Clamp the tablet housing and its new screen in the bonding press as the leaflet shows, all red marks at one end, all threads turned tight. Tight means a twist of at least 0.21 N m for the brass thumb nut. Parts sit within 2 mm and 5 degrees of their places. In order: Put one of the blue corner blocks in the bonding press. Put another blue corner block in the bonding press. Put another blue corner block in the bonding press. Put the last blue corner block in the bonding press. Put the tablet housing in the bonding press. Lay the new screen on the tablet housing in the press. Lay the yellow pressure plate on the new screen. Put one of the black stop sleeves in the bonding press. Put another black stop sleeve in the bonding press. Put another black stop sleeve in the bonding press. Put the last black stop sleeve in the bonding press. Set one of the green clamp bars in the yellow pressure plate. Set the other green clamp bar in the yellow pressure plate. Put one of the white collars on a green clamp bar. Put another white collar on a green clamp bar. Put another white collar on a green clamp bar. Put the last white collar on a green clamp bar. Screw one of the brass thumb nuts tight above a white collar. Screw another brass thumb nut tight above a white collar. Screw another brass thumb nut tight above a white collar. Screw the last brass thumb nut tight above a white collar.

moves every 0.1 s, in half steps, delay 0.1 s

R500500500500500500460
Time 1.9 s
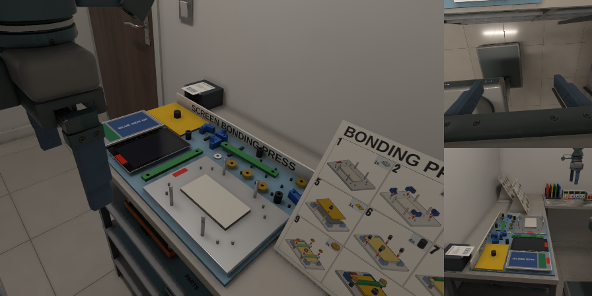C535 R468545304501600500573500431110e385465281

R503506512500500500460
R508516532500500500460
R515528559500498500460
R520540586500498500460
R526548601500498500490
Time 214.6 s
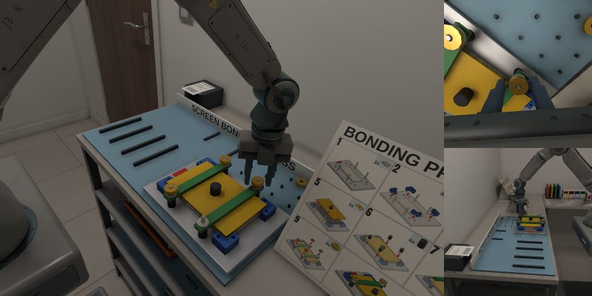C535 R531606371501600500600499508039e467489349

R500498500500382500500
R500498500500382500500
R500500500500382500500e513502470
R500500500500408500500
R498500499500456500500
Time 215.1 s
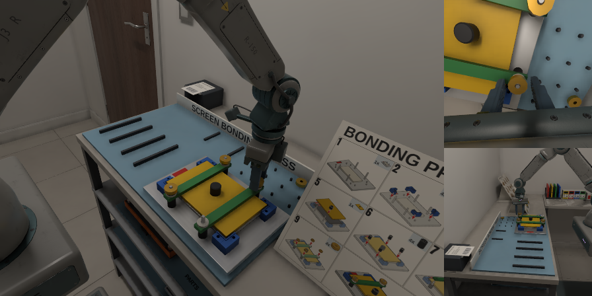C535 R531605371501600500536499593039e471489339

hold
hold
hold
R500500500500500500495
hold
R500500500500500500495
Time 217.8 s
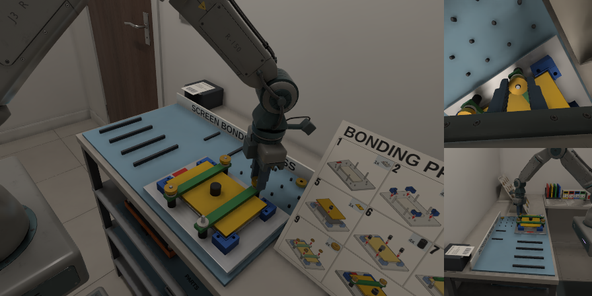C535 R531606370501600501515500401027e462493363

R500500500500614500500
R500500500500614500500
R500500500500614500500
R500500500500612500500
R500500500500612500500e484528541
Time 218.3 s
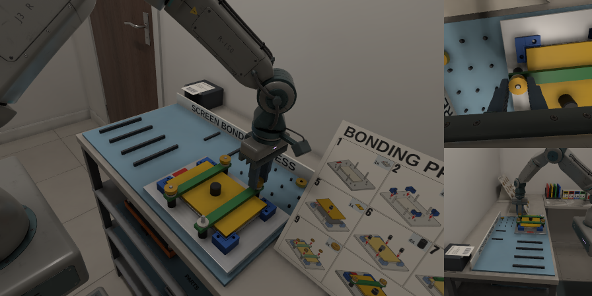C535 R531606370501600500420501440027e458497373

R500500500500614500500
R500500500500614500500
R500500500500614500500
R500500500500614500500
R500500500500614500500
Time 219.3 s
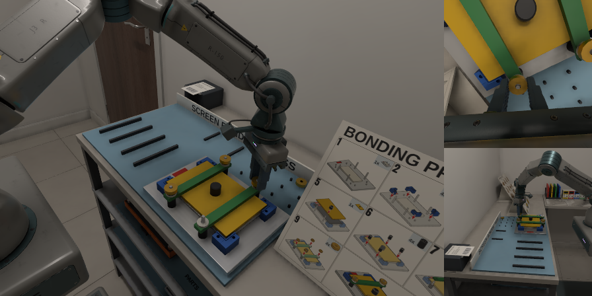C535 R531606370501600500466500594027e452511389

hold
R500500500500504500513
hold
hold
hold
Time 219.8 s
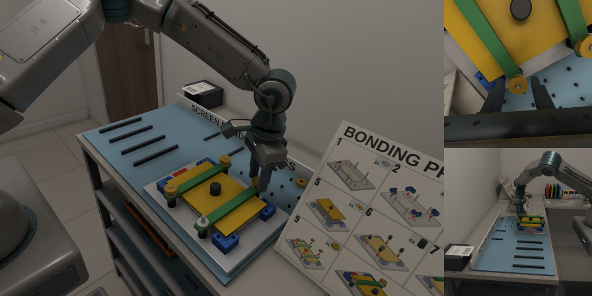C535 R531606370501600500469500595040e452512389

R502486501500496500500
R503464502500488500500
R511458506500466500500
R523476513500432500500
R531492519500408500500e525492477
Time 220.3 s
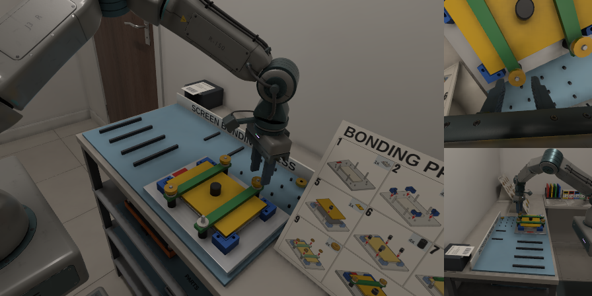C535 R532600371501600500458500591040e452508387

R534500521500398500500e529498479
R533502523500396500500e533500477
R534504521500396500500e534500475
R536504519500398500500e534502475
R534506521500398500500e534504475
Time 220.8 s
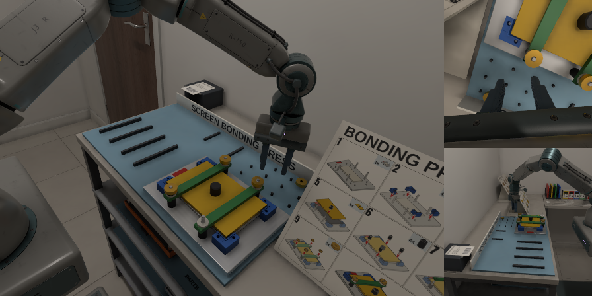C535 R541600377500600500402500520040e459507381

R533508520500396500500e533508477
R533510520503396500500e534512478
R534512521503396500500
R534514521500396500500
R534514521500396500500
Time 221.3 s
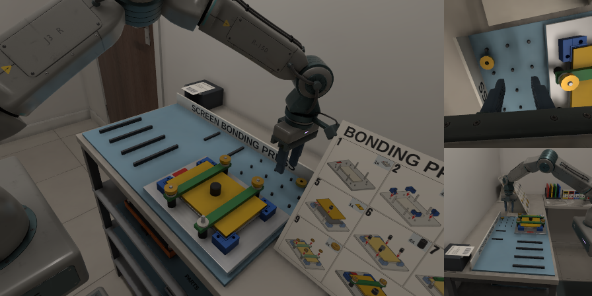C535 R550602382500600501429501429040e469510374

R537512518500398500500
R539512515501398498500
R540512513501398498500
R536512512500410500500
R527514508500432500500
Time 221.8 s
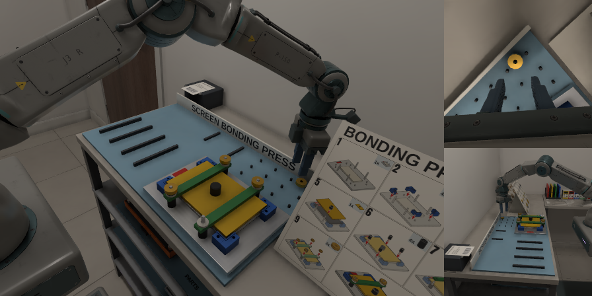C535 R561605387500600501519501402040e480517368

R516512505500458500500
R506506502500482500500
hold
R500500500
hold
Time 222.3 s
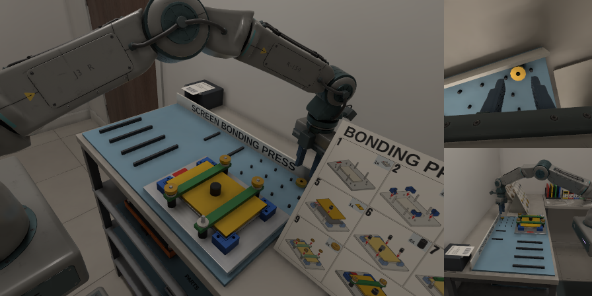C535 R565608388500600500551500414040e484522365

R500510500501502498500
R498532499501506498500
R498546499500506500500e503522512
R500548500
R499534502
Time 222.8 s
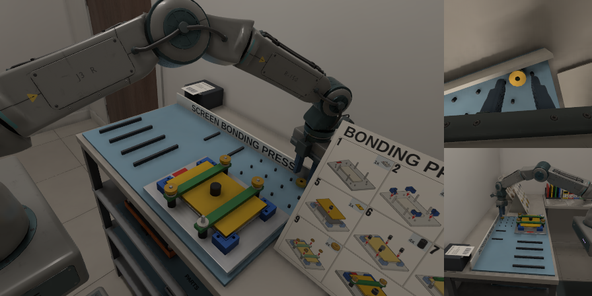C535 R565615388500600501549500413040e484525366

R498516499
hold
hold
hold
R500500500500500500495
hold
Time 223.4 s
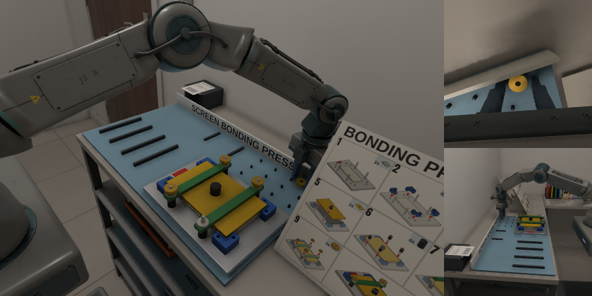C535 R564618388501600501549500413040e485527367

hold
R500498500500500500495
hold
R500500500500500500495
hold
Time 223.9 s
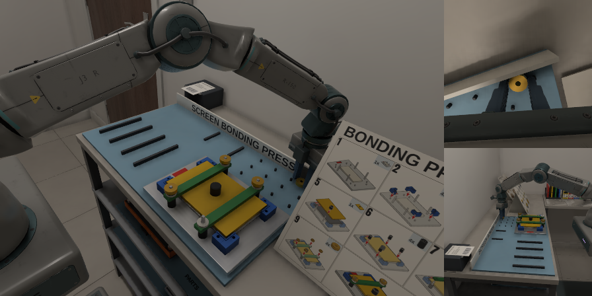C535 R564618388501600501549500413027e485527367

R500500500500500500495
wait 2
R500486500
R500462500
R492438494500490500500
R476424485500474500500
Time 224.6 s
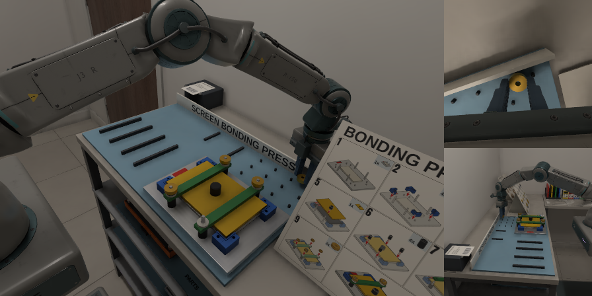C535 R564613388501600501549500413027e484525367

R455432471500450500500
R431454455500422500500
R417470444500404500500
R413474436499398502500
R414476435499396502500
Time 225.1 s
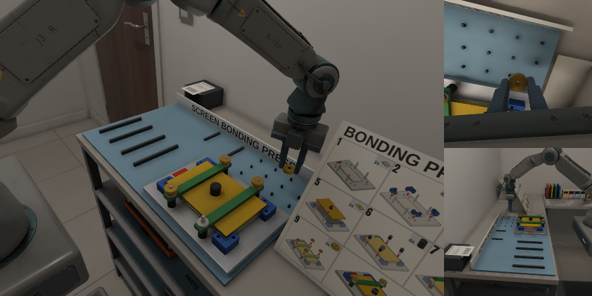C535 R548599377501600501592499461027e473501359

R417484434500394500500
R417488434500394500500e453438439
R416490436499396502500
R416490436499396502500
R417490434500396500500
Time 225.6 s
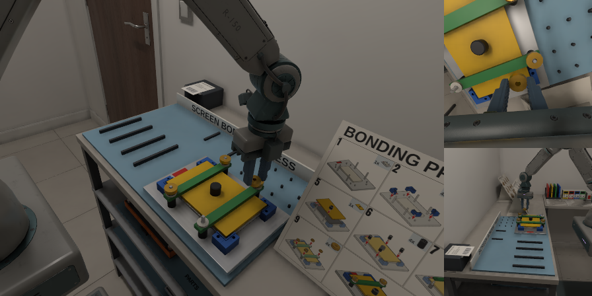C535 R525595360500600501583499556027e460482342

R417490434500396500500
R416490436500396500500
R427492444500410500500
R445494456500432500500
R467496475499456502500
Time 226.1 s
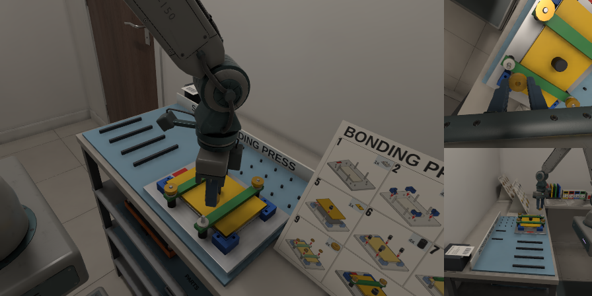C535 R503593343501600501507499600027e446471326

R487498490
hold
R502500501500500500500
hold
R502508501
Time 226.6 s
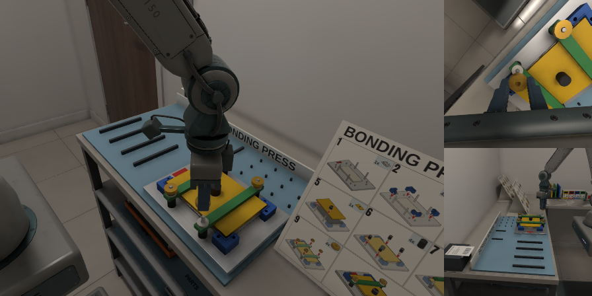C535 R500593341500600501494500600027e442469324

R503524500
R504534498
R503530500
R500522500
R500516500
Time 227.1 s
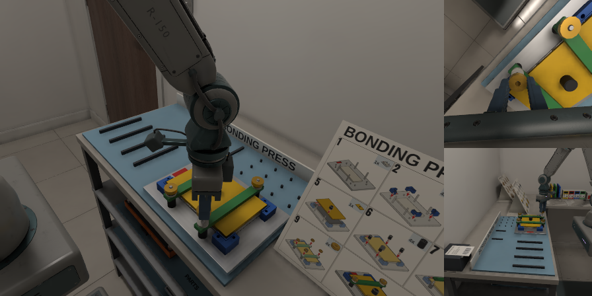C535 R501599341500600501494499600027e447472325

R500516500e515508494
R500520500e518508489
R500516500500526500500e515506494
R500508500500574500500
R499504502500608500500
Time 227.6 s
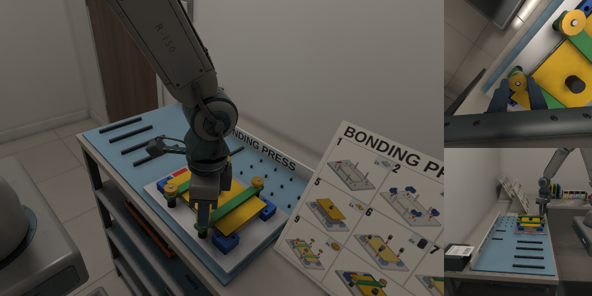C535 R501603341500600501509499600027e451473324

R499504502500618500500
R499504502500620500500
R500504503500620500500
R500504503500620500500
R500504503500620500500
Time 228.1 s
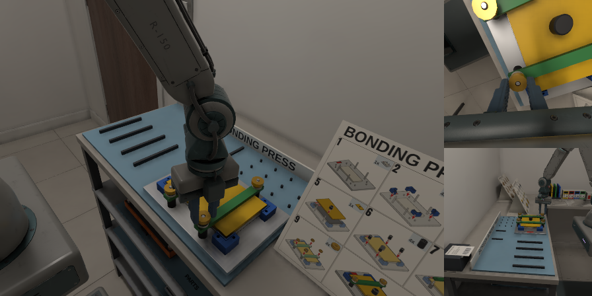C535 R501603340501600500593499537027e450473330

R500504503500622500500
R500504503502622501500
R500504503502620501500
R502504504500620500500e495508539
R502504504500620500500
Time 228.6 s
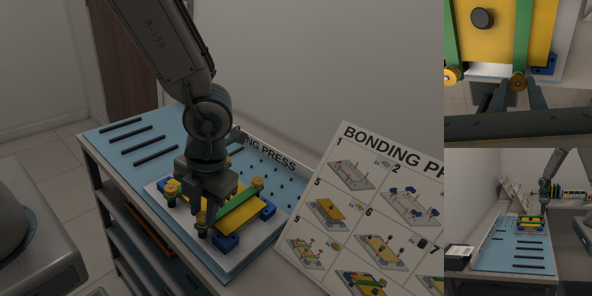C535 R501603340501600500573500432027e448474337

R502504504500620500500
R502504504500620500500
R502504504500620500500
R503504502500620500500
R503504502500620500500e492516547
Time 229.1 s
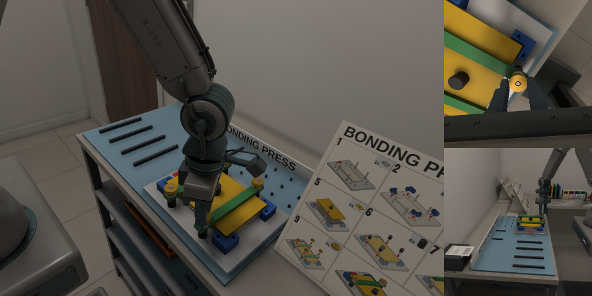C535 R501603341500600500471500404027e446476347

R503504502501622498500
R503504502501622498500
R502504501500620500500
R502504501500620500500
R502504501500620500500e494530558
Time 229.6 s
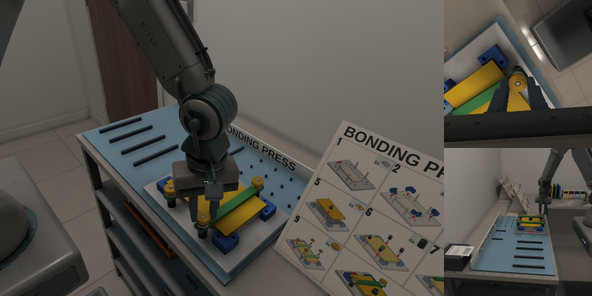C535 R501603341500600500401500485027e444480359

R502504501500620500500
R502504501500620500500
R502504501500622500500
R502504501500622500500
R500504503500620500500
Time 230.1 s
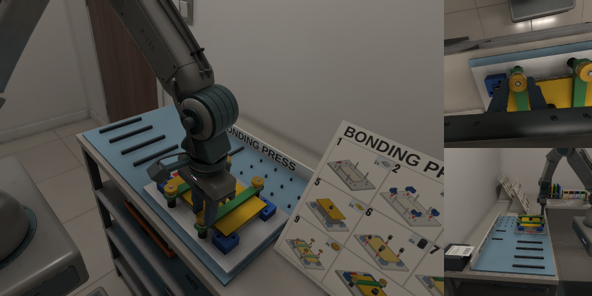C535 R501604341501600500444500583027e442488373

R499504502500620500500e494558564
R500504503500620500500
R500504503500594500500e499550544
R500504503502546501500
hold
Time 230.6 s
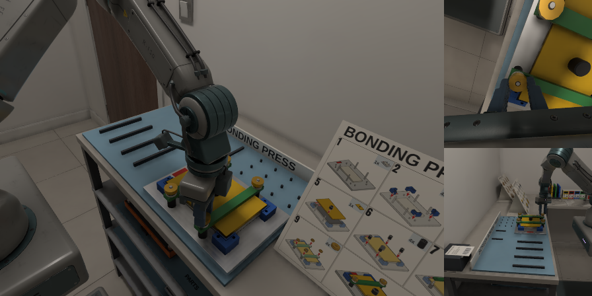C535 R501604340501600500536500593027e440501387

hold
R499508502500500500512
R499512502500492500500
R499510502500450500500
R500500500500406500500
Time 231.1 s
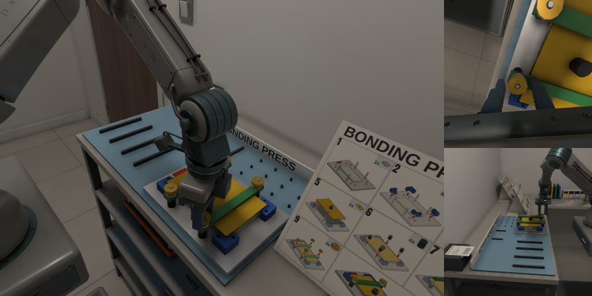C535 R501605341500600500531500595039e441502388

R501498498501386498500
R500500500501382498500e507458455
R500500500500380500500
R500500500500380500500
R500498500500382500500
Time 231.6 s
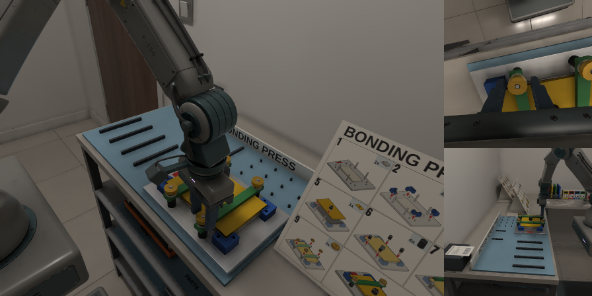C535 R501605341501600500431500572039e442491377

R500498500500382500500
R500500500500380500500
R500500500500380500500
R500500500500382500500e507478455
R500500500500382500500
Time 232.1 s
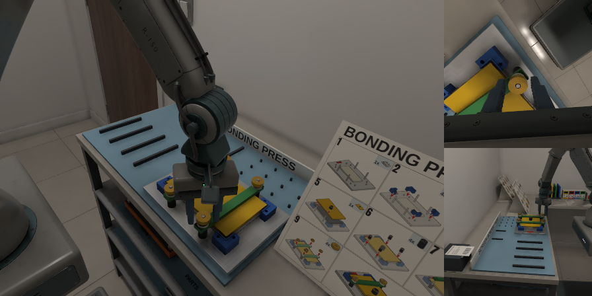C535 R501605341500600500405500469039e445482362

R500500500500382500500
R500500500500382500500
R500500500500382500500
R500500500500382500500
R500500500500382500500e507490465
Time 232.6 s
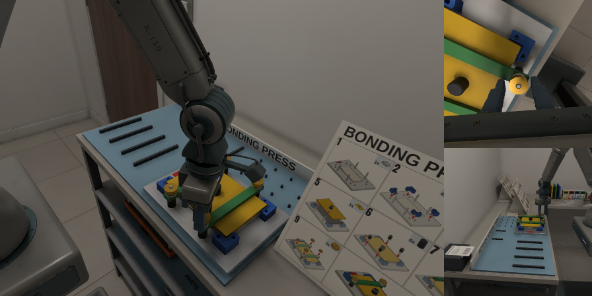C535 R501605341501600500487500401039e447477350

R500500500500382500500
R500500500500382500500
R500500500500382500500
R500498500500382500500
R500498500500382500500
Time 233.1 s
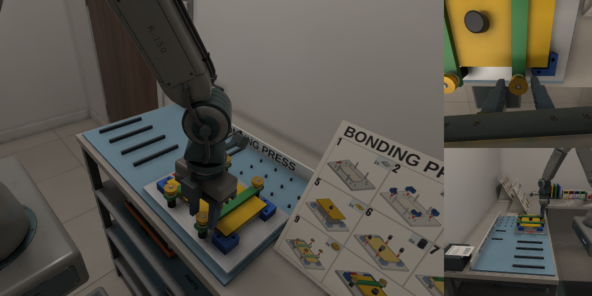C535 R501605341501600500583499445039e449475340

R498500499500382500500
R500502500500382500500e508498476
R500500500500382500500
R500500500500380500500
R500500500500382500500
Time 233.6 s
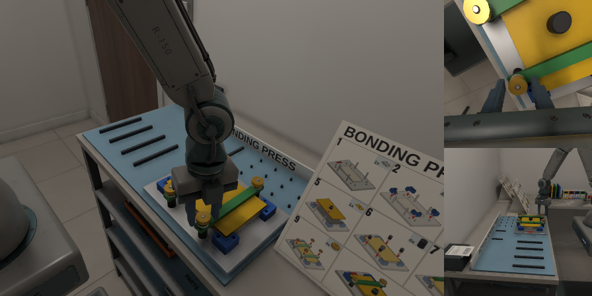C535 R501605341501600500586499551039e451474332

R500500500500390500500
R500500500500432500500
R500500500500476500500
hold
hold
